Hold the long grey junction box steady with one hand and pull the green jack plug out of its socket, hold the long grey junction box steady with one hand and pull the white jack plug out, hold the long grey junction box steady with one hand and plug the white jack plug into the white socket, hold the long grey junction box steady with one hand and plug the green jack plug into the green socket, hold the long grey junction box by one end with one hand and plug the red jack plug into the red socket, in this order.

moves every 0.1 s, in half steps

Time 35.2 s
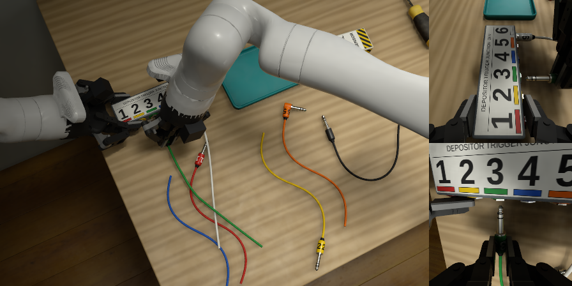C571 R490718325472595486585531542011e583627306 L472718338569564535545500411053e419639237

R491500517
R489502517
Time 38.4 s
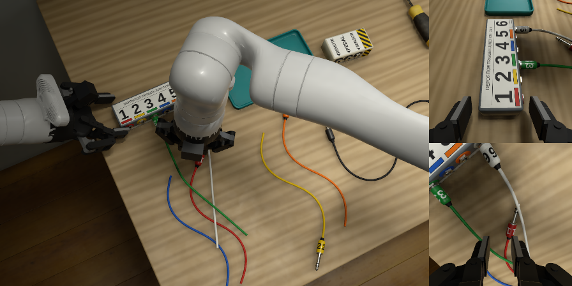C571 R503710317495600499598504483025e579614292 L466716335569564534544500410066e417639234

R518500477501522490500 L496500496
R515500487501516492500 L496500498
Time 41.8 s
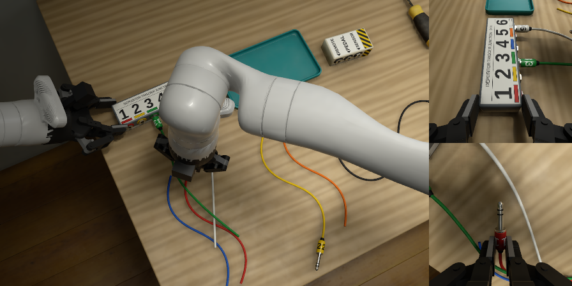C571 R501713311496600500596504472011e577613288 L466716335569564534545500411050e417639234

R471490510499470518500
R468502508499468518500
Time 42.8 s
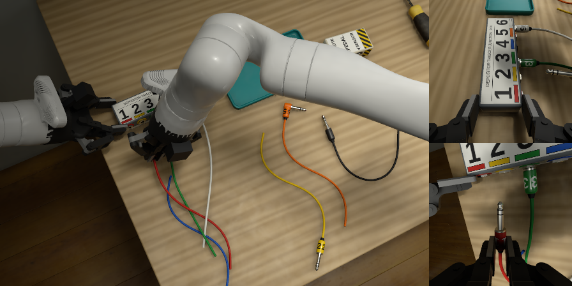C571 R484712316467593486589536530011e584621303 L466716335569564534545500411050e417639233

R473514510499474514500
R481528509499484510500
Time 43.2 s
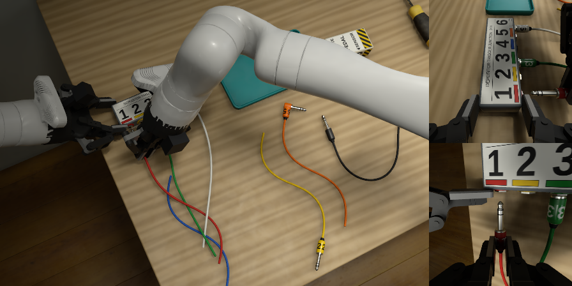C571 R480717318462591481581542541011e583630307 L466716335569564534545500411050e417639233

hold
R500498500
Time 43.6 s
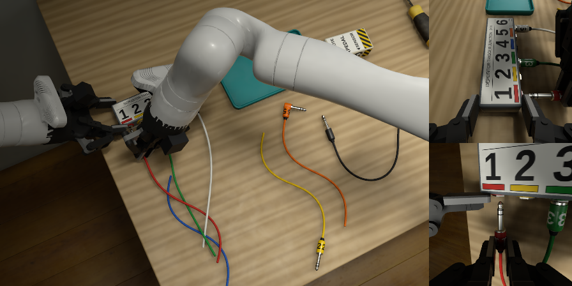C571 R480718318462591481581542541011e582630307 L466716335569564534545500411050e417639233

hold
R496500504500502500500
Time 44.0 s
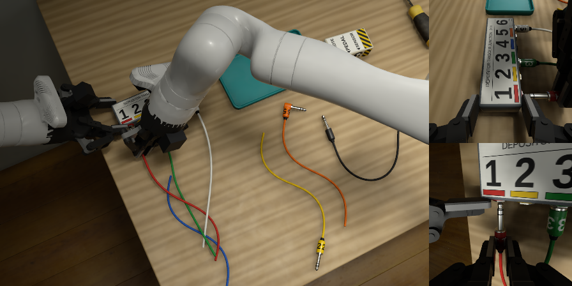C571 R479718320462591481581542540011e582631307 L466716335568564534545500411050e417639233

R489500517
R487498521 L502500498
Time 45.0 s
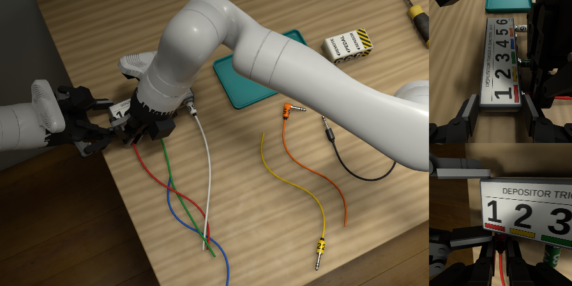C571 R474718325462591482580542542011e575641305 L464716334567565536545503411050e416637231

hold
R505496520500504500500 L516504495494504494500
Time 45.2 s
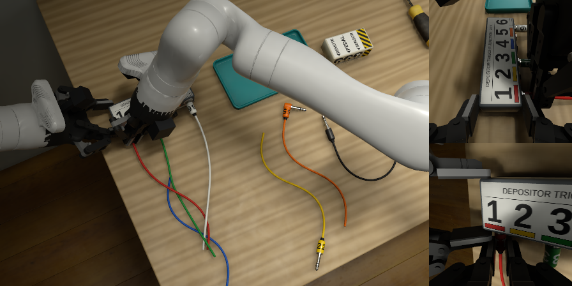C571 R474718325462591482580542542011e575641305 L465716334567565536545503411050e416637231

R509496509496504498510 L512504505494500494510
R507496508498504500507 L507502508496500496504
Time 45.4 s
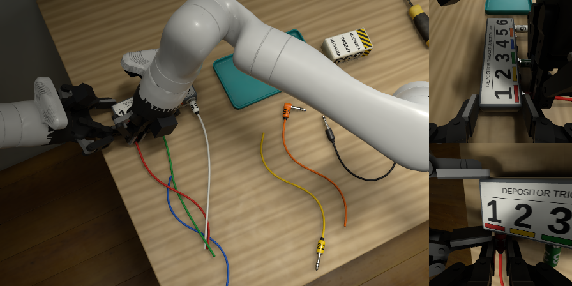C571 R475718326463591481581542540011e575642305 L466716335568564535545501411050e417638233

L500502502498500498500
hold
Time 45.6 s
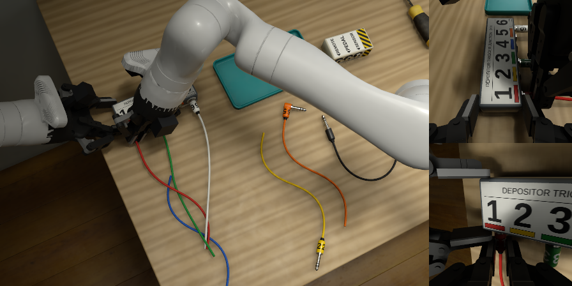C571 R475718326462591481581542540014e575642305 L466716335569564534545500410050e417639234

hold
R500500500500500500500
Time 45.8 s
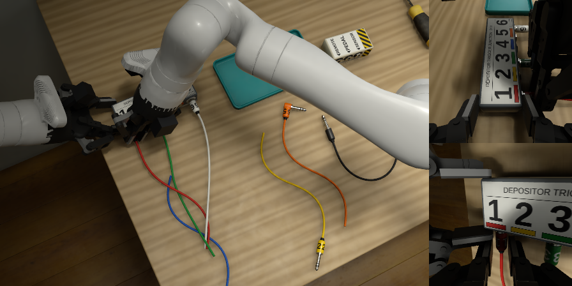C571 R475718326462591481581542540018e575641305 L466716335569564534545500411051e417639234

hold
hold
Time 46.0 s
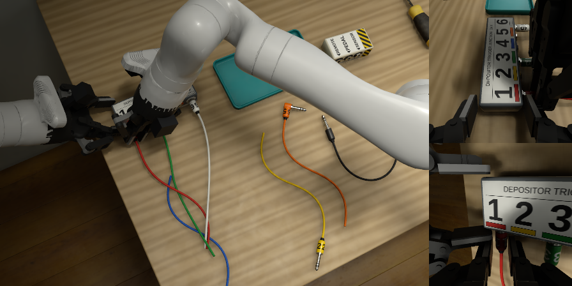C571 R475718326462591481581542540018e575642305 L465716335569564534545500411054e417639234

R502496502 L498496498500500500503
R513472507 L481478489
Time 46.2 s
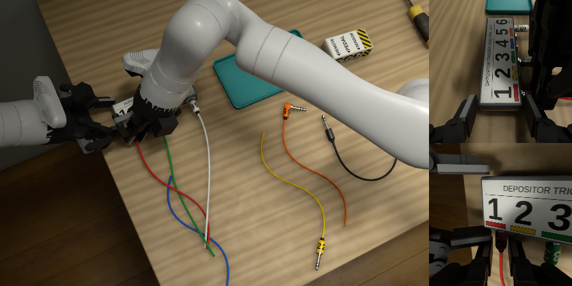C571 R476717326462591481581542540018e576641305 L465716334569564534545499411054e417639233

R523442514500500500519 L463456483500500500518
R529418518 L455430481
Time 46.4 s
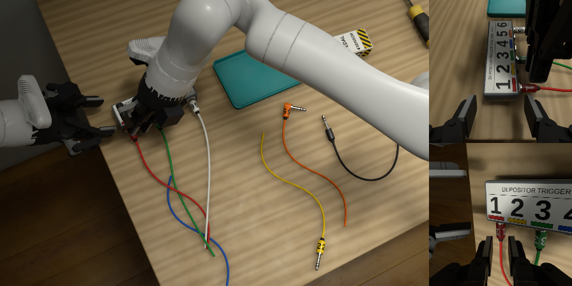C571 R479709329462590482581543540018e578637306 L460710332568564535545500411060e416636231

R533418512500500498532 L465420482500500500525
R531426510 L473424486
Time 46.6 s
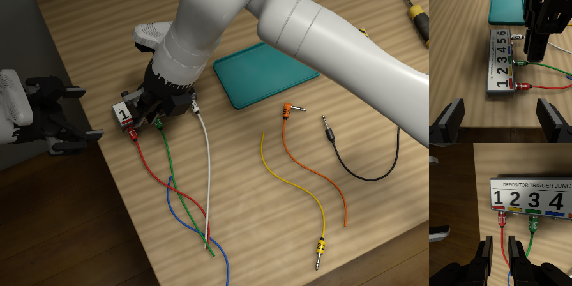C571 R482700330462591482581542540023e580632306 L456700330568564535545500411080e416632228

R523440510 L477442490
R512472505 L490470497
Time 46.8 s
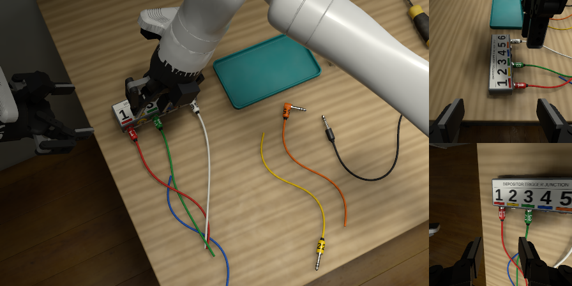C571 R484694331462591482581542540049e582629306 L454695329568564535545500411080e416628226

L498490500
R500502498
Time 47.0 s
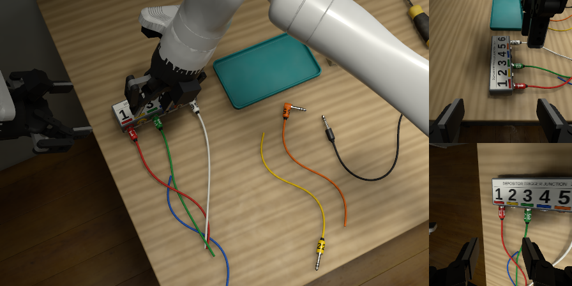C571 R484694331462591482582542540050e582629306 L454695329568564535545500411080e417628226

hold
hold
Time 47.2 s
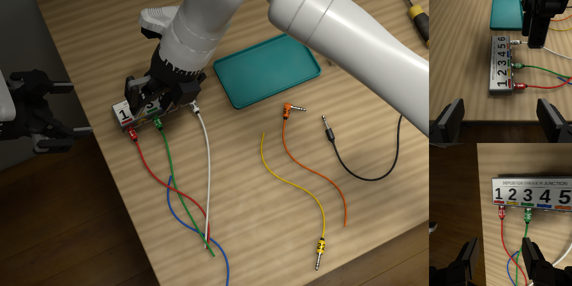C571 R484694331462591481582542540050e582629306 L454695329568564535545500411080e417628226

hold
hold
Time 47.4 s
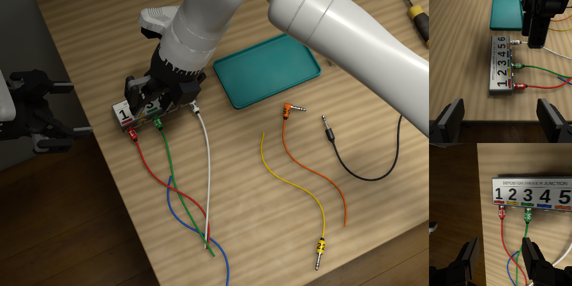C571 R484694331462591482582542540050e582629306 L454695329568564535545500411080e417628226

hold
hold
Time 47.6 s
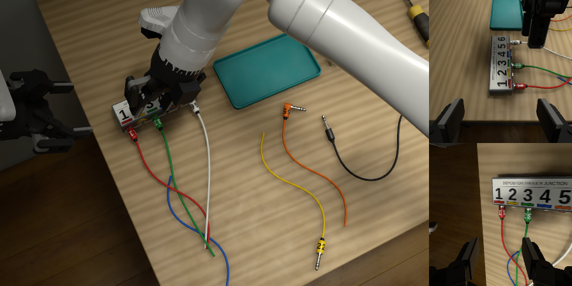C571 R484694331462591482582542540050e582629306 L454695329568564535545500411080e417628226

hold
hold
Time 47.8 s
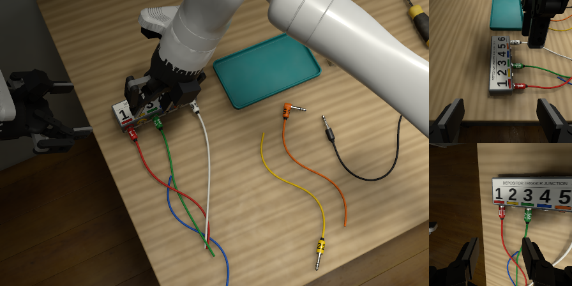C571 R484694331462591482582542540050e582629306 L454695329568564534545500411080e417628226

done
